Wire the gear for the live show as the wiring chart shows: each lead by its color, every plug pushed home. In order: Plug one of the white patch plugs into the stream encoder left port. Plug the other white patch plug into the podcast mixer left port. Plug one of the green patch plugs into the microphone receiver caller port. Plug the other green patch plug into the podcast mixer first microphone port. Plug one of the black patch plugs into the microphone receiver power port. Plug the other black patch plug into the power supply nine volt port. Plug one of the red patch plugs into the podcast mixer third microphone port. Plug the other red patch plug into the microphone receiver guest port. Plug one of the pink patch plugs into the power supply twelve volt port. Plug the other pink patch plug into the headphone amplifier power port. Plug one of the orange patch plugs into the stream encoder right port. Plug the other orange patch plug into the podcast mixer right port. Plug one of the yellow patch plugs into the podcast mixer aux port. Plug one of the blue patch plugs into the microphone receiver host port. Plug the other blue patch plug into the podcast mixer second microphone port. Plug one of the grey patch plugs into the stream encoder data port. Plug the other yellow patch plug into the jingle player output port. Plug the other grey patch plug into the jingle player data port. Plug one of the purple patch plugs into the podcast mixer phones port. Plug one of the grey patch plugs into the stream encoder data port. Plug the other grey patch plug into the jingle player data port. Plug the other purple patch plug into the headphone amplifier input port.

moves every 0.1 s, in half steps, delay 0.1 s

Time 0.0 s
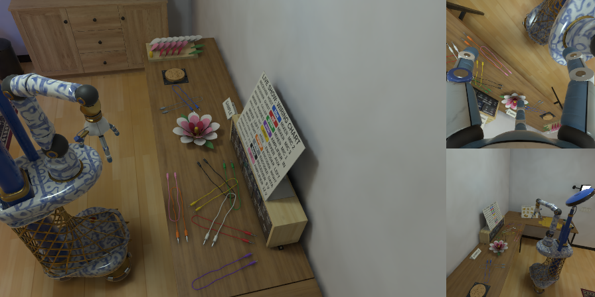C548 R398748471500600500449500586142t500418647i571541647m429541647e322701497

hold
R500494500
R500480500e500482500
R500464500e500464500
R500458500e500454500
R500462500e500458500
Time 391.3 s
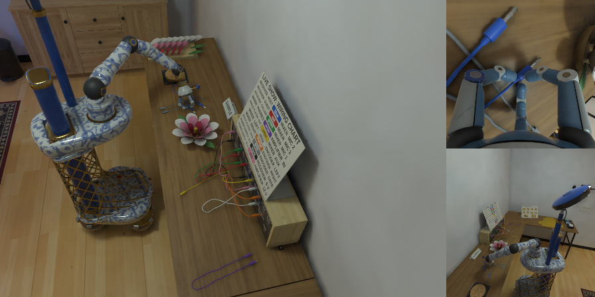C548 R471854654533583454453473416015t500485632i514508632m487509632e388753666

R501510497t500499500i501500500m504497500
hold
Rm504497500
Ri501500501m504497500
Rt500503499i496498498m503497497
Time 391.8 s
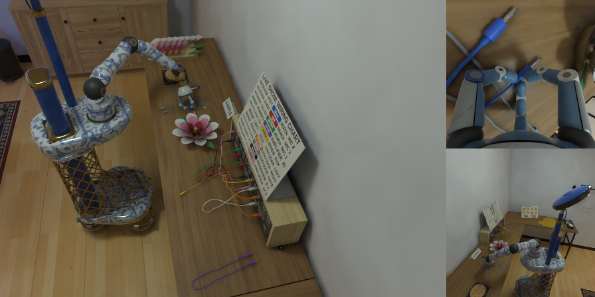C548 R471855654533583454453473416012t500485632i515508632m492506633e388753666

hold
R499504498
R499500498
R501492497
R501484497i499499500m503498498
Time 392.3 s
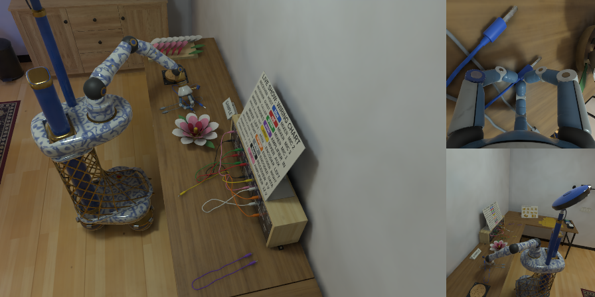C548 R471855654533583454453472416008t500486631i512507630m492505631e388752666

R500474500t500503499i498498500m504498498
R500466500i498498499m505497497
R500458500t500503499i497498499
R500450500t500504498i496498498m507496496
R500440500t500505498i496498498m507495495
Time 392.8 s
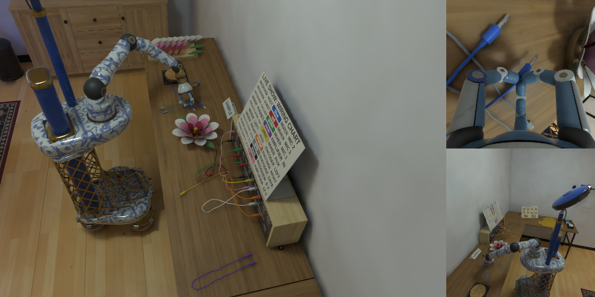C548 R471845653533583454453472416005t500488632i510505630m493505632e386746665

R500436500t500506497i495497498m508494494
R500440500t500506497i496498498m509493493
R500448500t500507497i496498498
R500462500t500507496i496498497
R500474500
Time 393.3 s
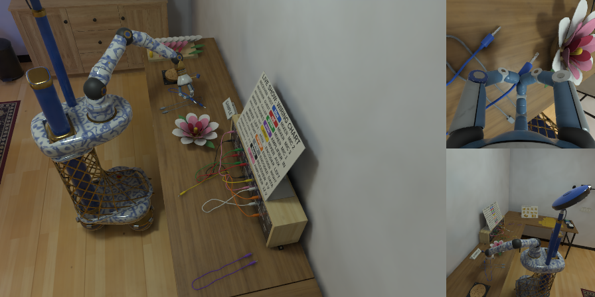C548 R471831654533583454453472416002t500490632i507504629m494506633e383737662

hold
hold
hold
R500484500499494498500
R499466503499486498500
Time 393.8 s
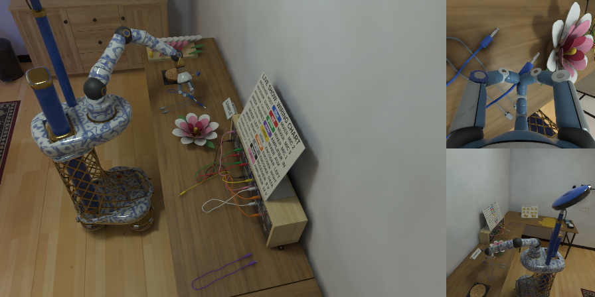C548 R471829654533582454453472416001t500490632i507503629m494506633e382736662

R498446505499476498500
R497434508497468499500
R497424508497464497500
R498420510496462495500
R498420510496462495500
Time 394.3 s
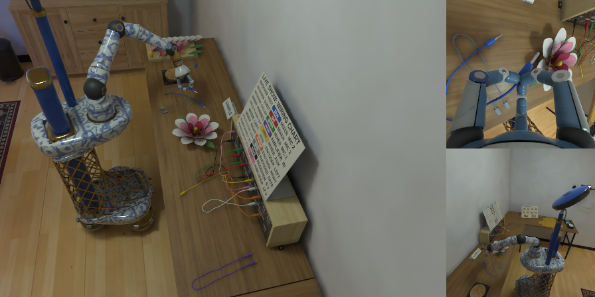C548 R470813656546581463476471407001t500490632i507503629m494506633e373721655

R498418510497462497500
R498418510497462497500
R497418508497462497500
R497420508498462494500t500507496i495498498m510492492
R498418510498464494500t500508495i494498497m511491491
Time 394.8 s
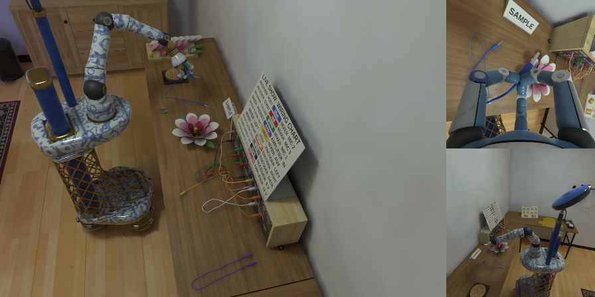C548 R470791659559578480508469405001t500490632i507503629m494506633e365706641

R496410512498466496500t500507496i495498498m510492492e487450423
R495402515499472498500t500508495i494497496m512491490
R495394515499482498500m511491491
R495390519t500509494i493497495m513490489
R494390522500498500500t500510493i492497494m514489488
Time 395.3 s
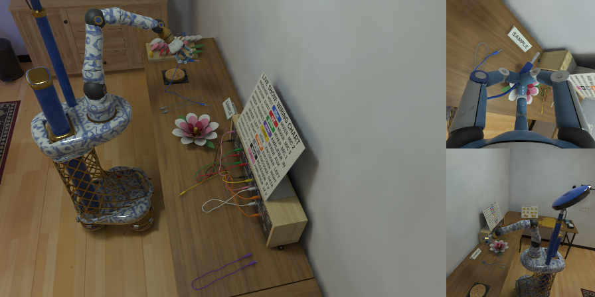C548 R469766663564576494530468410001t500490633i507502629m494506633e362696624

R495390519500498500500i491496494m514489487
R491388510500498494500t500510493
R489388500499498487500
R489390489499500483500
R489390483498500479500
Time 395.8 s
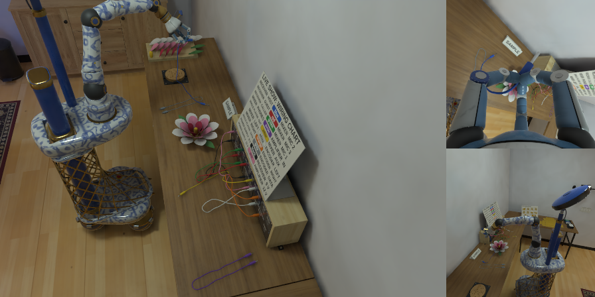C548 R467736666569573496531466411000t500491633i507502629m494506634e360693616

R488390481497500477500
R488390481499498477500
R490392480499498477500
R489392479499500477500
R488390481498500475500
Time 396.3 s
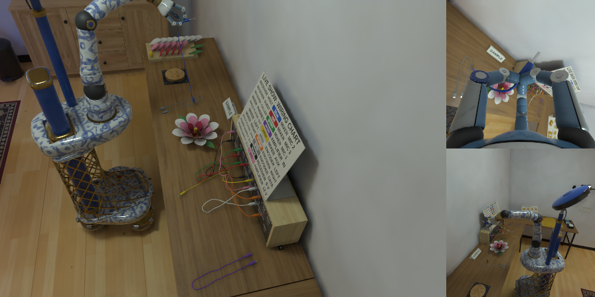C548 R464707661582558497525460412000t500490633i506502629m494506634e359690604

R488390481498500475500
R488390481499498477500
R486396478498498479500
R488426451498498494500
R490466424498496512500
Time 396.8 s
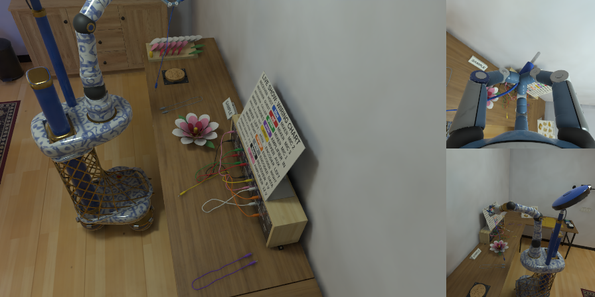C548 R460679655591541498518455413000t500490633i506502629m494506634e360689597

R494500403500496526500e525500426
R492522399501496534500e528504427
R491534402499494539500
R489534401499494539500
R489530396499494535500
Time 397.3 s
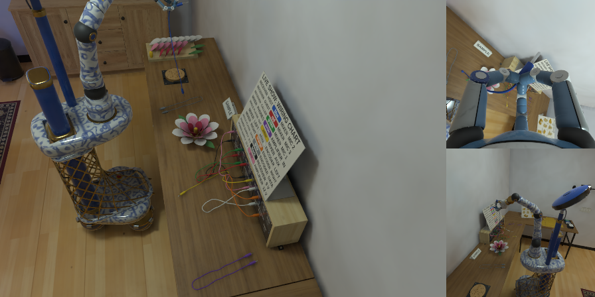C548 R458681630577563502533462414000t500491633i506502629m494506634e366690579

R491528391498494531500e519516442
R494522388499494522500e516518439
R497516390498494516500e509520440
R498508388498494510500e502520438
R500504387500494504500e499522440
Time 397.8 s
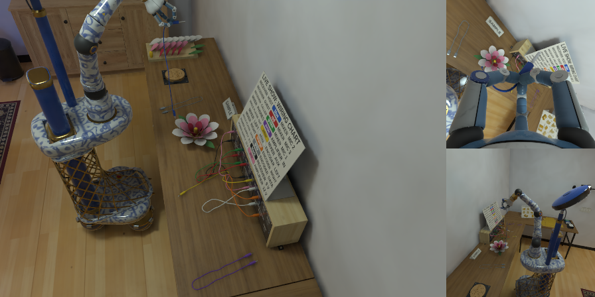C548 R456687601563578505546469417000t500491633i506502629m494506634e369695562

R503500388499494498500e494526440
R504496396500496494500t500509494i492497495m513490489e492526445
R504496433500498494500t500508494i494498496m512491490
R503498475t500508495m511491491
hold
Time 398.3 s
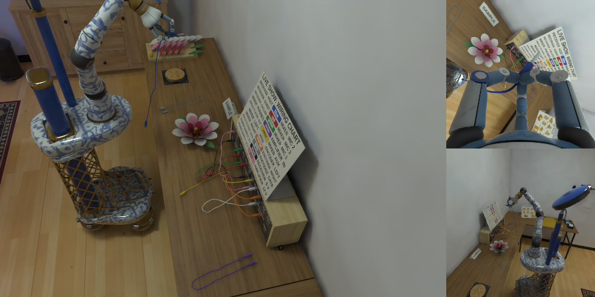C548 R457687577565576508548468419000t500490633i507502630m494506634e367700550

Ri494498496
hold
hold
hold
hold
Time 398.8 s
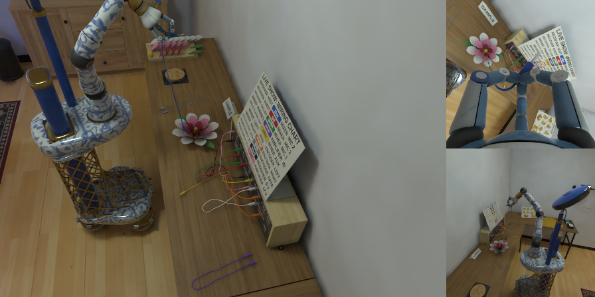C548 R457687578565576508548467419000t500491633i507502630m494506634e367700551

R508488458502496490500
R515476416504494479500
R516470389505494470500
R517468391505494465500e482544436
R517468395506494463500t500509494i493498496m512490490e486550435
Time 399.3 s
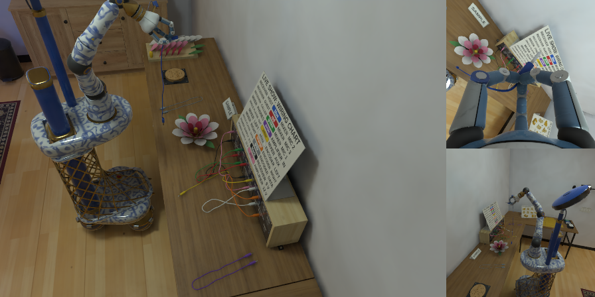C548 R460681561575565513546462419000t500491633i507502630m494506634e364707540

R515472392506496463500t500510493i492497494m513490488e488552440
R513484392505498470500t500511492i491496493m515489487e491550447
R511500402504500479500i490496493m515488486e497544458
R508536432500502500500t500510493i492497494m513489488
R502570458494508522500t500509493i493497495m512490489
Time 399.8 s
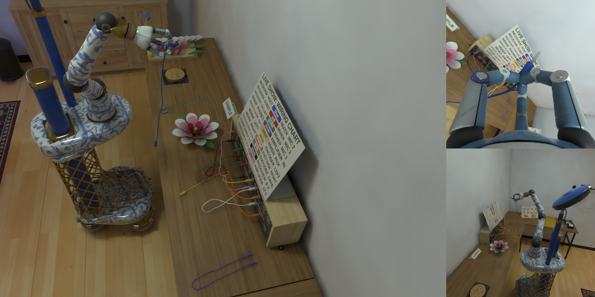C548 R464677534588543518538456419000t500491633i506502630m494506634e363718528

R500584478493510535500t500510493i492497494m514489488
R499586483495510539500t500511492i490496493m515489486
R500584480495510539500m515488486
R502586484494510537500e520500502
R503594503495506530500
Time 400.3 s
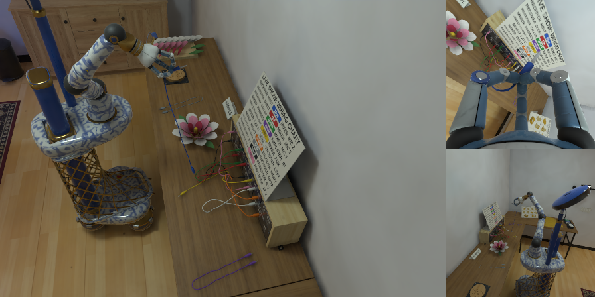C548 R464700528572569508543464417000t500491633i506502630m494506634e365718528

R505600522499502522500
R505600537500500515500
R504600546500500511500e480532474
R506600550499498507500e482534473
R505600548500498506500e486530478
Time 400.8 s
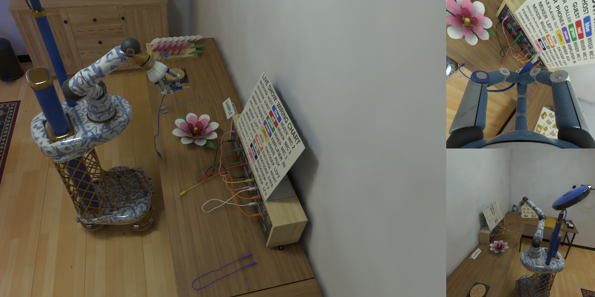C548 R465727535561579505547469417000t500491633i506502630m494506634e360725522

R505602548500498506500e490526482
R509602548500498506500e497526484
R519600540e508526484
R531600528e517530484
R542600517501498497500e523534484
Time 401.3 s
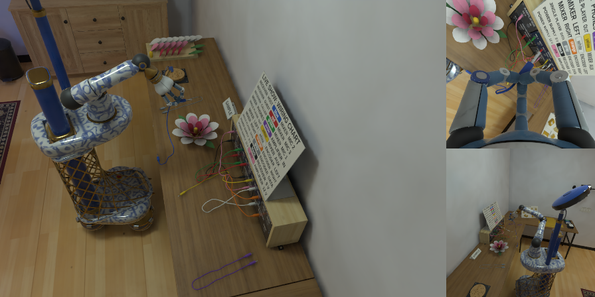C548 R468754546557582505549471418000t500491633i506502630m495506634e361732518

R550600511e531536485
R552596511500500496500e533536486
R554598510502500495500e535532490
R554598510501500493500e532514499
R553598508500500494500e536512502
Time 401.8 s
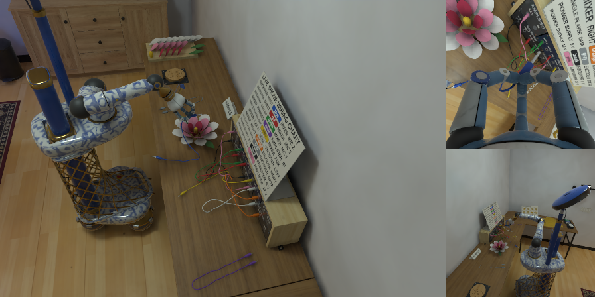C548 R483783550560580507549471418000t500491633i506502630m495506634e370739515

R551598509500500494500e542510506
R553596508500500494500e547510508
R553598508500500494500e553520508
R553596508500500494500e555518512
R553594508e559520516
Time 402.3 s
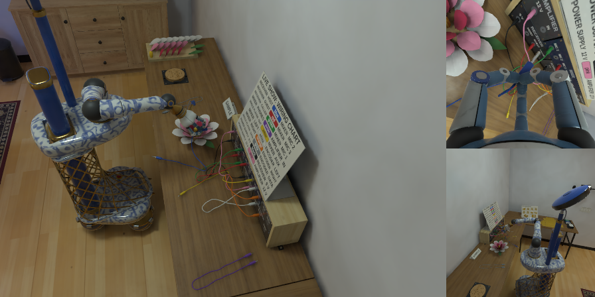C548 R496809553563577507548469418000t500491633i506502630m495506634e383744518

R551586509500500496500e561516522
R549578508e560516525
R547572508e562516528
R545568509e556528524
R544564507497502499500e552528526
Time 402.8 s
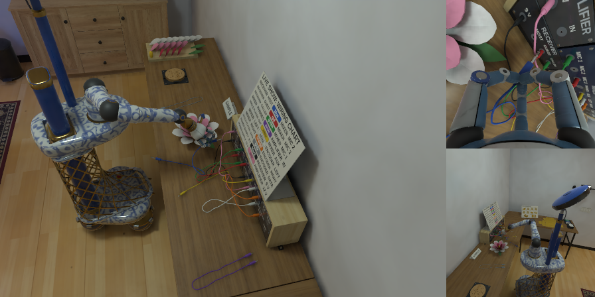C548 R508830556564576508548469418000t500491633i506502630m495506634e399750524

R542560506e554528530
R542558506e548536526
R536550504e536538519
R528536504499500498500
R515520500
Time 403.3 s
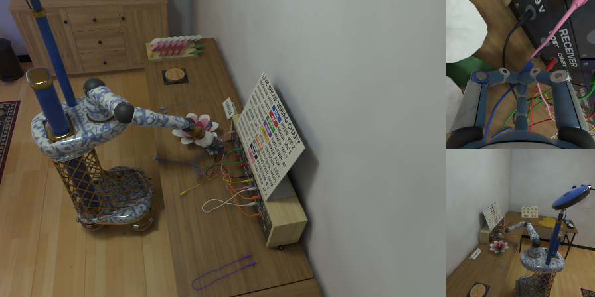C548 R517843557564576507547468418000t500491633i506502630m495506634e409758529

hold
R504500498t500510493i491497494m514489488
Rt500509494i493498496m512490490
hold
hold
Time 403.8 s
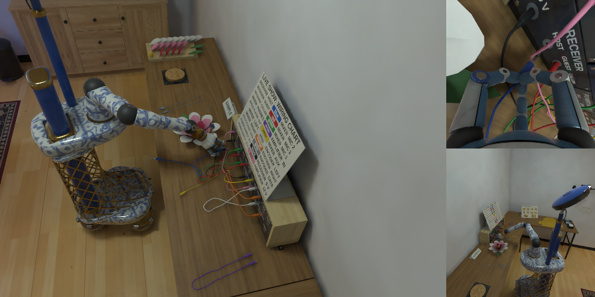C548 R518845558565576507547468418000t500491634i507502630m495506635e410759530

hold
R502498499
hold
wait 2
R503500501
R505498502501502502500
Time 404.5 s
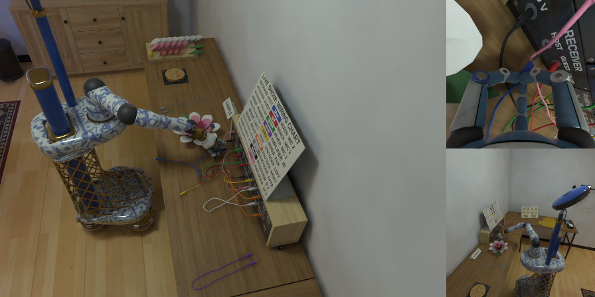C548 R519845557565576507547468418000t500491634i507502630m495506635e410759530

R508498503500502504500
R510498504
R510498504499500503500
R510498504500502504500
R510498504
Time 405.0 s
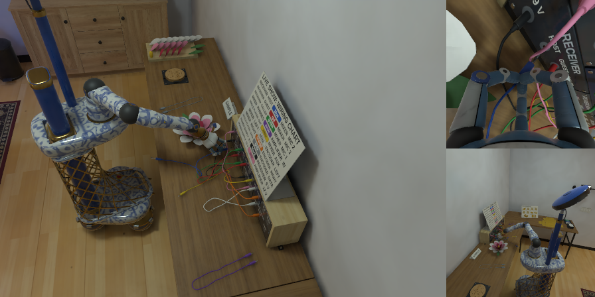C548 R521844558563578506547469417000t500491634i507502630m495506635e413759532

R510498504499502503500
R510498504499500503500
R510498502
R509502501
R507502501
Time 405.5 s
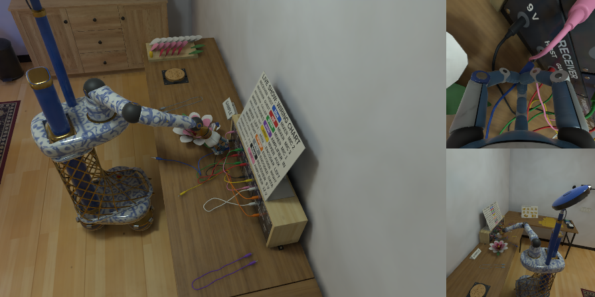C548 R524844559561579505547469417000t500491634i507502630m495506635e415760534

R507502501
R507502501m512490489
R507502501
R509500501
R507498501
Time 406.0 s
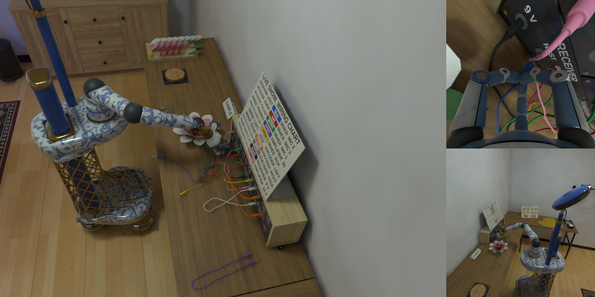C548 R525844559561579505547469417000t500491634i507502630m495506635e416761535

hold
hold
hold
R504500500
R508500503500502500500
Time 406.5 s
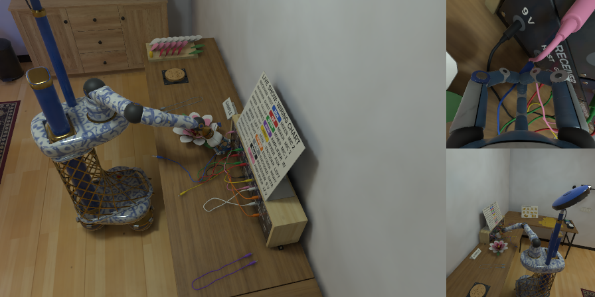C548 R526844559561579505547469417000t500491634i507502630m495506635e416762535

R510500504
R512500504i493497495
R514500503i492497495
R515502505t500510492i491496493m514489487
R515502505t500511492i490496493m515488486
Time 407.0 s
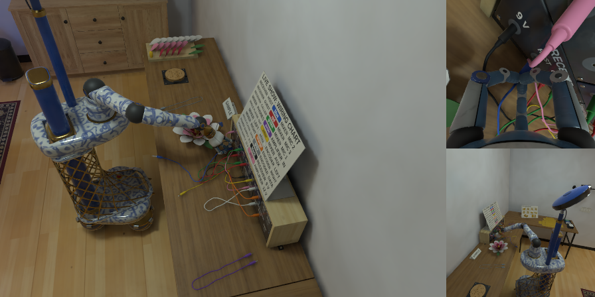C548 R529844560561579505546469417000t500491634i506502630m495506635e418763537

R515500505t500512491i489495492m516488485
R515500505
R518500506
R518502506
R518502506
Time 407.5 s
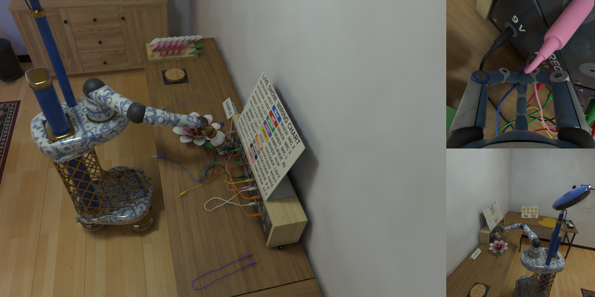C548 R531844560561579505546469417000t500491634i506502630m494506635e419764538

R515502505
R515502505
R516504506
R518504506
R518504507
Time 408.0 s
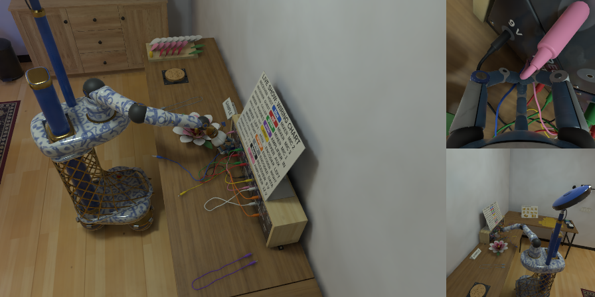C548 R532844560561579504546469417000t500490633i506502630m494506635e420765539

hold
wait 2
R509504505
R500504504e502486504
R492504501e498480501
R485504500500498500500e495478498
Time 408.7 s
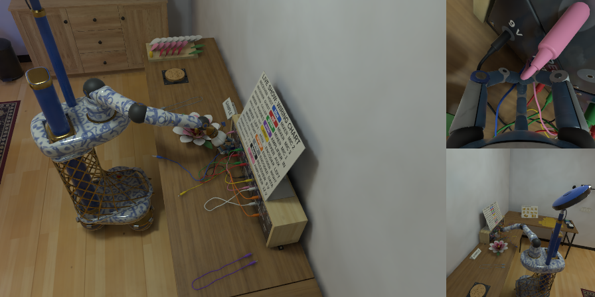C548 R531844561561579505546469417000t500491633i506502630m495506635e420763539

R480504498
R472504496
R472502495
R474498494i488495491m514486485
R478486494t500510493
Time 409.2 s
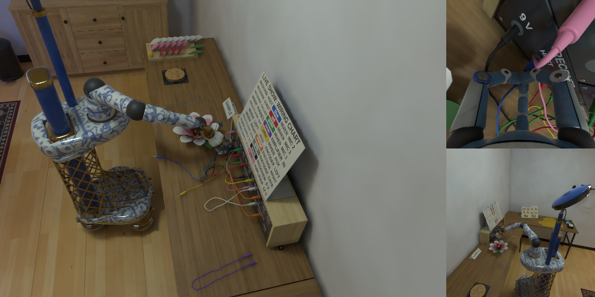C548 R527844560562579505547469417000t500494632i507502631m499507634e417758537

R482472494m512487487
R490460498t500508494i489497493m510488489
R496450500t500506496i491498495m508489491
R497442499t500507495i490498494m509489491
R500446500i489498493m509489490
